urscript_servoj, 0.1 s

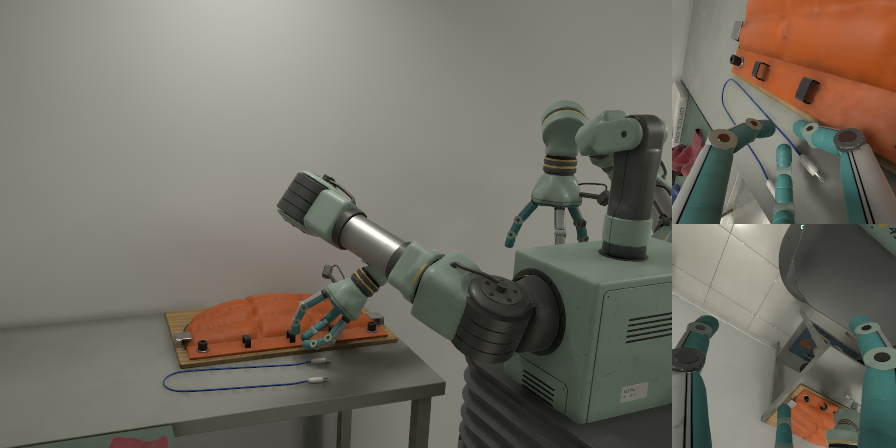R joints 112 27 -62 124 -103 137 146, 295 -106 257, 0 0 -100, 0 100 0, 142, tips 0 -82 147, 71 41 147, -71 41 147. L joints 112 28 -129 111 -145 123 -9, 501 318 53, 19 71 -68, 75 -55 -37, 23, tips 0 20 147, 17 -10 147, -17 -10 147. Torso joints 209. Base. Camera -678 777 607, 89 -39 -24, -40 -92 3
servoj([1.9560, 0.4769, -1.0874, 2.1607, -1.7963, 2.3939, 2.5447]) # right
rq_move(0) # right
set_thumb([0.000, -0.082, 0.147]) # right
set_index([0.071, 0.041, 0.147]) # right
set_middle([-0.071, 0.041, 0.147]) # right
servoj([1.9559, 0.4893, -2.2602, 1.9369, -2.5388, 2.1436, -0.1584]) # left
rq_move(214) # left
set_thumb([0.000, 0.020, 0.147]) # left
set_index([0.017, -0.010, 0.147]) # left
set_middle([-0.017, -0.010, 0.147]) # left
set_torso([0.209])
set_base([0.000, 0.000, 0.0000])

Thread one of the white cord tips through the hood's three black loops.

servoj([1.9503, 0.4854, -2.2577, 1.9451, -2.5357, 2.1556, -0.1413]) # left
rq_move(213) # left
set_base([0.000, 0.000, -0.0001])
